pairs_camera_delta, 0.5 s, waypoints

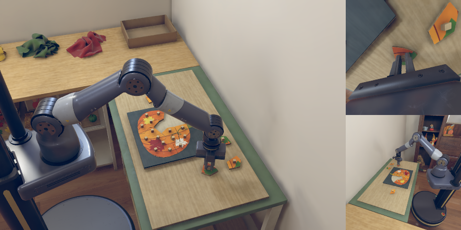R 146 207 1373, 0 74 67, 99 8 -9, 13. Base. Camera 1915, 0 -74 -67

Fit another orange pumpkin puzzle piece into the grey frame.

position x=+0 y=-12 z=-8 grip=-13 | base forward=+0 left=+0 turn_left=+0.0
